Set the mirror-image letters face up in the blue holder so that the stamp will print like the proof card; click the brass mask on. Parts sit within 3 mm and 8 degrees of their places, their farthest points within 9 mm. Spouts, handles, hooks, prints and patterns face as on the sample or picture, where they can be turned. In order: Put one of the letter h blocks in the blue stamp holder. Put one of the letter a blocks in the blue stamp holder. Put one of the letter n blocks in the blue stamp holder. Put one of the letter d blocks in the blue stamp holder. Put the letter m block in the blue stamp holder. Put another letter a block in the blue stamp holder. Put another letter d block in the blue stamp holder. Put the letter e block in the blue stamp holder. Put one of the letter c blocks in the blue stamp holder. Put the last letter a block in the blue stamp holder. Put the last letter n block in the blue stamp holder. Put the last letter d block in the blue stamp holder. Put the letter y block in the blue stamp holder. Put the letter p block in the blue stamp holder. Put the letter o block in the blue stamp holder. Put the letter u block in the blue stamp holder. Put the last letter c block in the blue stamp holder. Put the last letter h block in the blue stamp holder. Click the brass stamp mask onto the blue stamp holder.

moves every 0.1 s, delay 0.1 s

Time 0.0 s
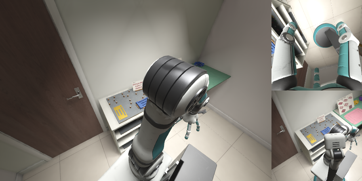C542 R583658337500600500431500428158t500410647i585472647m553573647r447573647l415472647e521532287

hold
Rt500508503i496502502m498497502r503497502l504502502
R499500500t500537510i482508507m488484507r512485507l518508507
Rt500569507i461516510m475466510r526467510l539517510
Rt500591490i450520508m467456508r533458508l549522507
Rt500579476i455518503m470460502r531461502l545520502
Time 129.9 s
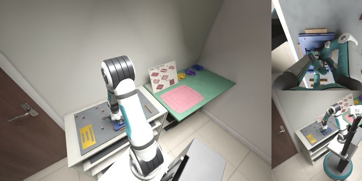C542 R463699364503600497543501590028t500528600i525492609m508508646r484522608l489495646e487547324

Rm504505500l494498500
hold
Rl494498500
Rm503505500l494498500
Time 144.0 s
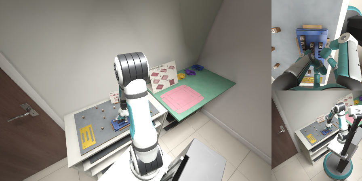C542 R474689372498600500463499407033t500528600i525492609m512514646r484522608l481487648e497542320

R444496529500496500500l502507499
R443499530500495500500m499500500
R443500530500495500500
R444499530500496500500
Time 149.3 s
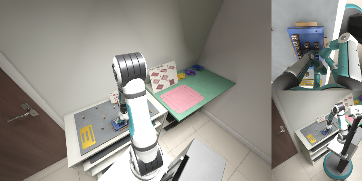C542 R479697365498600501459501409028t500528600i525492609m508508646r484522608l489495646e497543322

R501506499
hold
hold
hold
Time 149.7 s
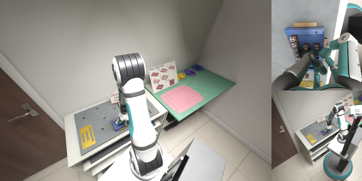C542 R479698365498600501459501409028t500528600i525492609m508508646r484522608l489495646e496544323

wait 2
Rm504505500l494498500
hold
Rl494498500
Rm504505500l494498500
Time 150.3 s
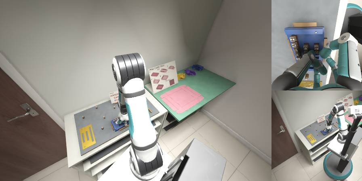C542 R479698365498600501459501409031t500528600i525492609m510512646r484522608l487494645e496544323

Rm501502500l493498501
Rl492497502
Rm499499500l491497504
Rl493497504
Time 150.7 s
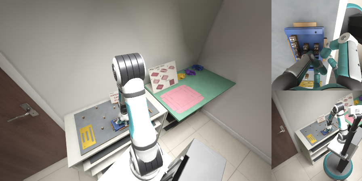C542 R479698365498600501459501409033t500528600i525492609m512514646r484522608l483493645e496544323

Rl496498503
Rl498499502
Rl500499502
Rl500499502
R500499500
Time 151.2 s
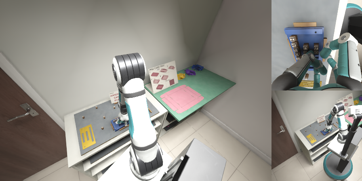C542 R479698365498600502459501409032t500528600i525492609m511513646r484522608l485494646e496544323

R500491500l497499502
R497481499500502500500l495498502
R483477495499510500500m500500501l497500500
R466479490499518500500m500501501l499501499
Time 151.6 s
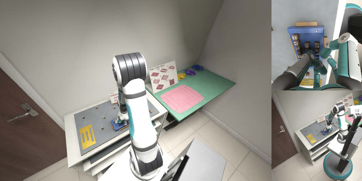C542 R478694365498600502458501409032t500528600i525492609m511513646r484522608l483493648e497542319

R452486487499523500500m499501501l501502499
R445494486499525500500
R442499485499526500500
R442501485499526500500
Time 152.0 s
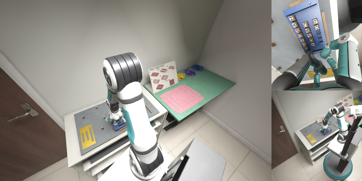C542 R457688359499600501429500430033t500528600i525492609m511515647r484522608l482494647e488541313

R444506485499525500500
R449512487499524501500
R466520491499519501500
R484526496499514501500
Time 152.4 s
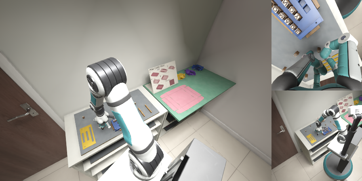C542 R436691354501600500410501456033t500528600i525492609m511515647r484522608l483494647e479545313

R496523499
R500515500500502501500
R502506500
hold
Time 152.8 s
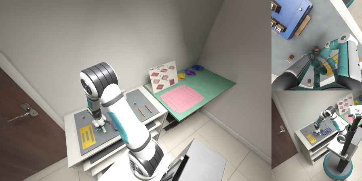C542 R432701352500600500405500467033t500528600i525492609m511515647r484522608l483494647e471551317

hold
hold
hold
Rm495493498l508503498
hold
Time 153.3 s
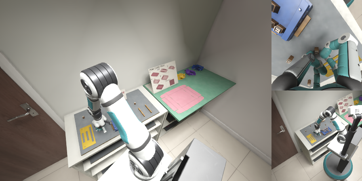C542 R432701352500600500406500467032t500528600i525492609m510514647r484522608l484494647e471551318

Rm495493497l508503497
Rm494492496l509503496
Rm493492495l510504495
Rl509504496
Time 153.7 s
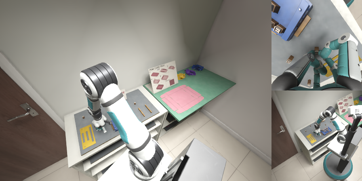C542 R432701352500600500406500467028t500528600i525492609m508508646r484522608l489495646e471551318

Rm493494496
hold
Rl508505495
R501500500m493494495
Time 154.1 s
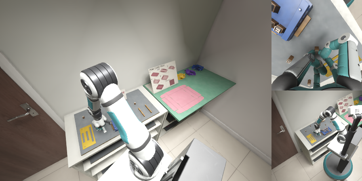C542 R432701353500600500406500467028t500528600i525492609m508508646r484522608l490495646e471551318

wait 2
R501490500500499500500
R503479500500495500500
R513468503500488501500
R526466506500480501500
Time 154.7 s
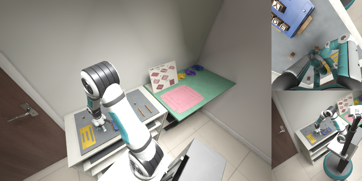C542 R434693353500600500409500459028t500528600i525492609m508508646r484522608l490495646e477546314

R542475509500475500500
R554488512500473500500
R560496514500473500500
R560499514500473500500
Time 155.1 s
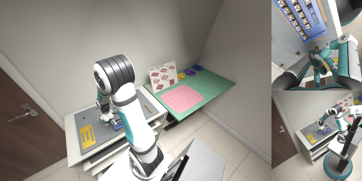C542 R454686358498600499430499428028t500528600i525492609m508508646r484522608l490495646e490540312

R555501512500475500500
R548503510500477500500
R534507507501483500500
R519509504501490500500
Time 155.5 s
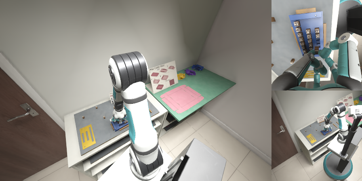C542 R473688362497600499457498410028t500528600i525492609m508508646r484522608l490495646e497539314

R508507501
R503502500500499499500
hold
R500499499
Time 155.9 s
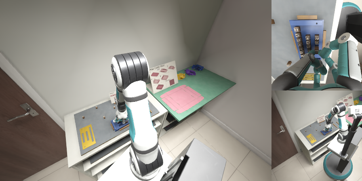C542 R476690363498600499461498408028t500528600i525492609m508508646r484522608l490495646e498540315

hold
hold
hold
R501506500
R501512500501502500500
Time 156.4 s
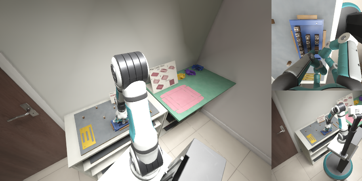C542 R475690363498600499460498408028t500528600i525492609m508508646r484522608l490495646e497540316

R501513500
R501511499
R500508499500500500500
R500507499
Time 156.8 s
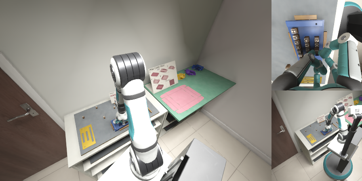C542 R475695363498600500459499409028t500528600i525492609m508508646r484522608l490495646e496542319

R501506500
R501506500
hold
hold
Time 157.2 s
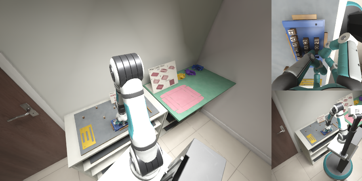C542 R475698363499600499459499409028t500528600i525492609m508508646r484522608l490495646e494544322

hold
R501500500
hold
hold
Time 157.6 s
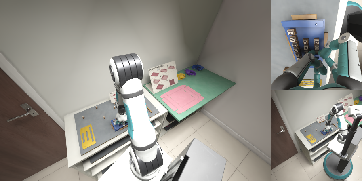C542 R475698363499600500459499409028t500528600i525492609m508508646r484522608l490495646e494544323

Rm504505500l494498500
hold
hold
Rm504505500l494498500
Rm501502500l493498501
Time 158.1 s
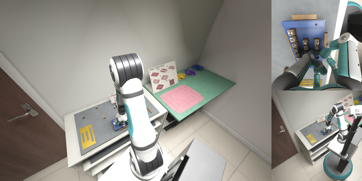C542 R475698363498600500459499409032t500528600i525492609m511512646r484522608l487494645e494544322

Rl492497502
Rm499499500l490496504
Rl491496504
R500500500l494497504
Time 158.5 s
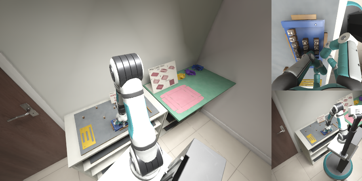C542 R475698363498600500459499409033t500528600i525492609m512514646r484522608l485494644e494544323

Rl496498503
Rl499498502
Rl499499502
R500499500l499499502
R500489501500501500500
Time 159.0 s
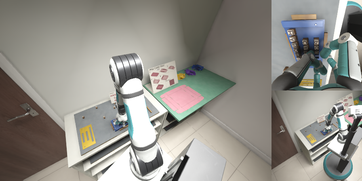C542 R475698363498600500459499409032t500528600i525492609m512513646r484522608l486494645e494544322

R496479503500504500500l496498503
R481476511500512501500l497500501
R464480522501520501500m499501501l499501500
R452488530501525502500l500502499
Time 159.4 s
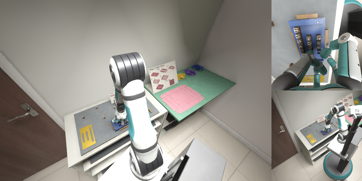C542 R469690366498600501448499415032t500528600i525492609m512513646r484522608l482493648e494542318

R447496533501527502500
R445500534501527503500m500501500
R445500534501527503500
R445499533501528504500
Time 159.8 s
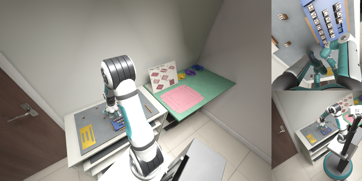C542 R447689380496600503419499441033t500528600i525492609m511514647r484522608l483494647e484549325

R445499533501528504500
R446499534501528504500
R446500534501528504500
R447503533501527505500
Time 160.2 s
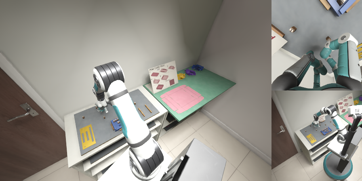C542 R426689393494600506404496473033t500528600i525492609m511515646r484522608l483494647e475557330

R450508531501526505500
R464518522500522504500
R480527513500517503500
R493525506501510502500
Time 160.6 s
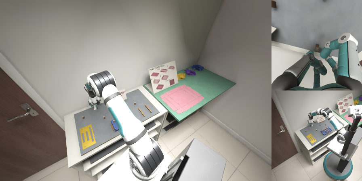C542 R404695406492599509401491513033t500528600i525492609m511515646r484522608l483494647e464574338

R499517501
R501508499
R501502499500500501500
R501499500
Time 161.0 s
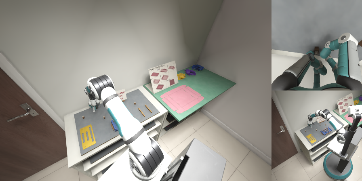C542 R403701407491599510402489519033t500528600i525492609m511515646r484522608l483494647e462577339

hold
hold
Rm496495500l506502500
Rm495494498l508503498
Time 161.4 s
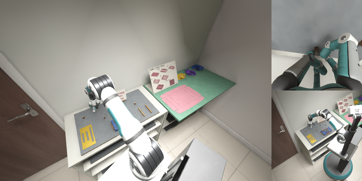C542 R403701407491599510403489519033t500528600i525492609m511514647r484522608l484494647e462577339

Rm495493498l508503497
Rm494492496l510503495
Rm494492496l511504494
hold
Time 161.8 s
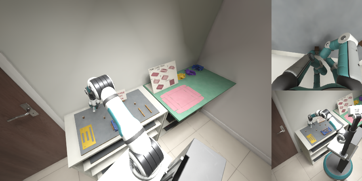C542 R403701407491599510402489519029t500528600i525492609m508509646r484522608l490495646e462577339

Rl508505495
Rm493494495
hold
hold
R502489499500502500500
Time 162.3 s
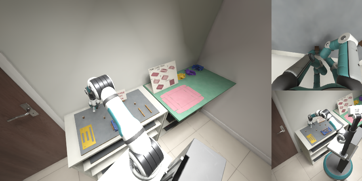C542 R403701407491599510402489519029t500528600i525492609m509509646r484522608l490495645e462577339

R505478496500506500500
R512469490499515500500
R522466484498524500500
R534474476498530499500
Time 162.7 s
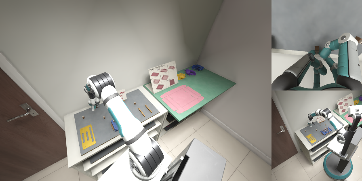C542 R406692404492599510407489534029t500528600i525492609m509509646r484522608l490495645e467567334

R544486469498532499500
R548495466498533499500
R549498466499533499500
R549500466500534499500
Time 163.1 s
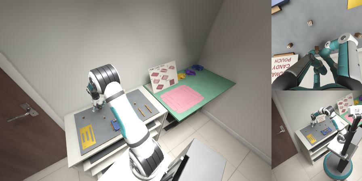C542 R425686391498599510433491573029t500528600i525492609m509509646r484522608l490495645e475554326

R548500465500534500500
R548499465500533500500
R549499466501533499500
R549499466502534499500
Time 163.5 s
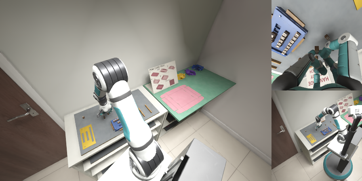C542 R445686377504599511475490596029t500528600i525492609m509509646r484522608l490495645e484545318

R548500466502533499500
R544501469502530499500
R539503473502527499500
R528507482501520500500
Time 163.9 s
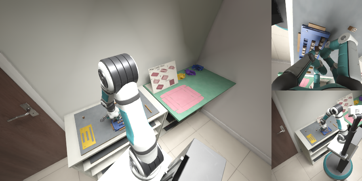C542 R465687363510599511521487597029t500528600i525492609m509509646r484522608l490495645e491539311

R516509491501512500500
R507506497501506499500
hold
R501500500500500500500
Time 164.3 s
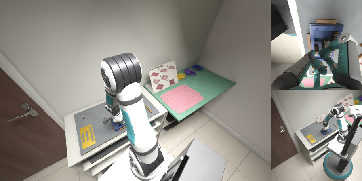C542 R471690359512599511537485592029t500528600i525492609m509509646r484522608l490495645e492539311

hold
hold
hold
hold
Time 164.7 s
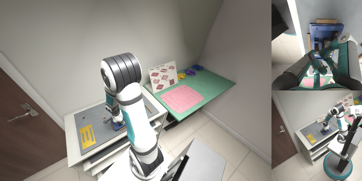C542 R471690360512599511536485592029t500528600i525492609m509509646r484522608l490495645e492539311

R501506499500499500500
R501512499501498501500
R501513499
R501511500
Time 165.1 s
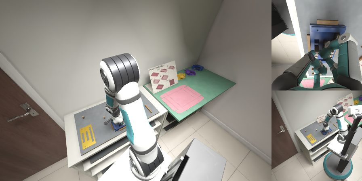C542 R471694359511599512535485593029t500528600i525492609m509509646r484522608l490495645e490541314

R501509500
R501507500
R501506499
R501505500
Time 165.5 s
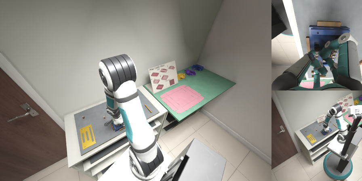C542 R471698359511599512535485592029t500528600i525492609m509509646r484522608l490495645e488543317

R501503500
hold
hold
hold
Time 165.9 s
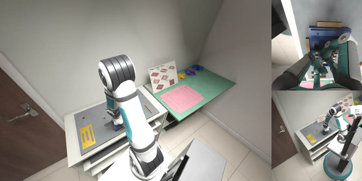C542 R471699360511599512535485593029t500528600i525492609m508509646r484522608l490495645e487544318

hold
Rm504505500l494498500
hold
Rl494498500
Rm503505500l494498500
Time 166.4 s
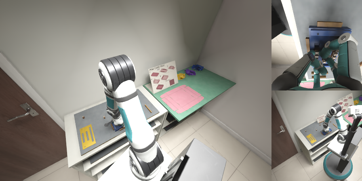C542 R471699360511599512535485593031t500528600i525492609m510511645r484522608l486494645e487544318

Rm504506500
Rm504507501l498499500
Rm505506503
Rm504504503
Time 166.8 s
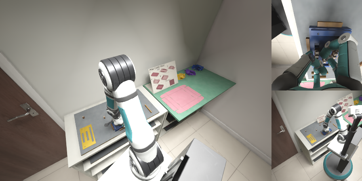C542 R471698359511599512535485593033t500528600i525492609m512515644r484522608l482492645e487544318

Rm502500502
Rm500496501
Rm499494500
Rm499494500
Rm500497501
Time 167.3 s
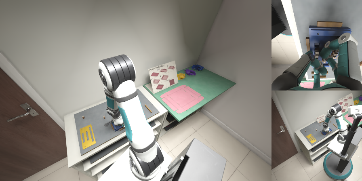C542 R471698360511599512535485593031t500528600i525492609m511511645r484522608l482492645e487544318

Rm500502501l500501500
Rm500505501l501501501
hold
R500497499m501506501
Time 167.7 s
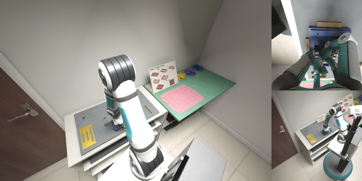C542 R471699360511599512535485593031t500528600i525492609m511511646r484522608l482493645e487544318

R499487498500499500500m502507501l500501500
R492479499500496500500m502505501
R476476502498489499500m500501500
R459480507496482499500m499498500
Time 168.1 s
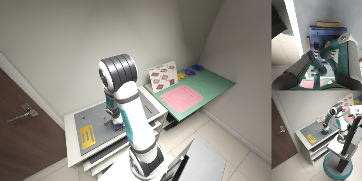C542 R469694359511599512532485593035t500528600i525492609m512517647r484522608l483494646e489541314

R447488511495478499500
R442496513495477500500
R440499514496476500500
R440499514496476501500m500499500
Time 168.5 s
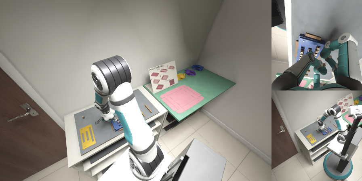C542 R448688363509599509503490599033t500528600i525492609m511516647r484522608l482494646e482543314

R440499514496476501500l500501501
R441499514496476501500
R441499514496476501500
R441499514497476502500
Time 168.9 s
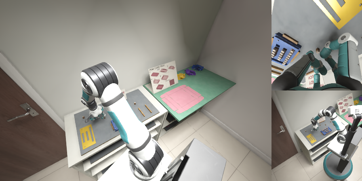C542 R419688370506600505464497593033t500528600i525492609m511515647r484522608l482495647e467555320

R441500515497476502500
R441501514497476502500
R443505514497476503500
R450512512498478503500
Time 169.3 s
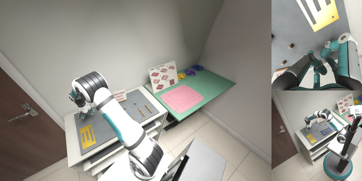C542 R393689375503600502433501575033t500528600i525492609m511515647r484522608l482495647e455569324

R468521508499483502500
R485526504499488502500
R496521502500494502500
R500513501
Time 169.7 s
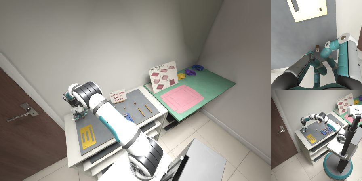C542 R380699378501600499418501557033t500528600i525492609m511515647r484522608l482495647e449581328

R501505500
hold
hold
R502499500
